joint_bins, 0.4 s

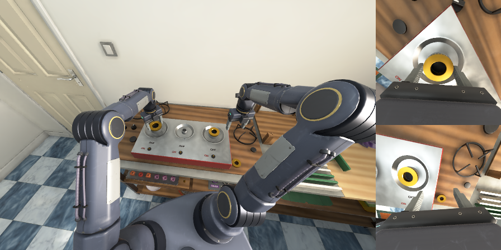R joints 15 9 -10 101 -19 62 -6, 383 -410 1024, 0 0 -100, -18 -98 0, 76. L joints -29 61 -14 57 -7 70 46, 593 5 962, 1 0 -100, 38 -92 1, 75. Torso joints 534. Base. Head -18 49. Camera 48 -26 1545, 62 -21 -75, -32 -95 0

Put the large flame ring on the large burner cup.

128 128 128 128 128 128 128 168 128 128 128 128 128 128 128 205 128 128 128 128 128 128
